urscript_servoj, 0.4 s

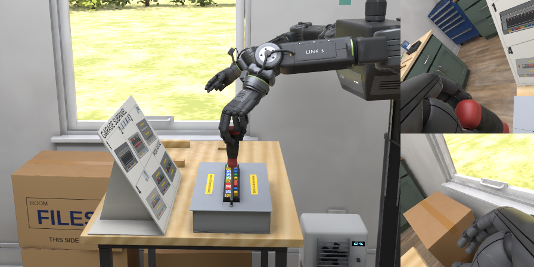R joints 54 87 -69 123 28 -58 156, 519 -400 191, 72 34 -60, 26 -94 -22, 18, tips 13 24 104, 20 54 105, 5 55 105, -8 34 56, -18 33 50. L joints 115 64 -120 85 70 -61 58, 598 451 243, 1 1 -100, -86 -50 -1, 21, tips 13 -23 104, 21 -59 106, 6 -53 105, -8 -36 47, -18 -35 43. Torso joints 751. Base. Camera 861 1698 619, -14 -95 -27, -99 15 -1
servoj([0.9478, 1.5155, -1.2117, 2.1446, 0.4821, -1.0189, 2.7221]) # right
rq_move(198) # right
set_thumb([0.013, 0.024, 0.104]) # right
set_index([0.020, 0.054, 0.105]) # right
set_middle([0.005, 0.055, 0.105]) # right
set_ring([-0.008, 0.034, 0.056]) # right
set_little([-0.018, 0.033, 0.050]) # right
servoj([2.0081, 1.1103, -2.0930, 1.4854, 1.2170, -1.0627, 1.0126]) # left
rq_move(189) # left
set_thumb([0.013, -0.023, 0.104]) # left
set_index([0.021, -0.059, 0.106]) # left
set_middle([0.006, -0.053, 0.105]) # left
set_ring([-0.008, -0.036, 0.047]) # left
set_little([-0.018, -0.035, 0.043]) # left
set_torso([0.751])
set_base([0.000, 0.000, 0.0000])

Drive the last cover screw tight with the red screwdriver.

servoj([0.9486, 1.5143, -1.2112, 2.1442, 0.4832, -1.0203, 2.7208]) # right
servoj([2.0034, 1.1462, -2.0875, 1.4491, 1.3504, -0.9333, 0.6852]) # left
rq_move(236) # left
set_thumb([0.015, -0.042, 0.098]) # left
set_index([0.018, -0.044, 0.101]) # left
set_middle([0.006, -0.048, 0.103]) # left
set_ring([-0.009, -0.036, 0.047]) # left
set_little([-0.017, -0.034, 0.043]) # left
set_base([0.000, 0.000, 0.0002])
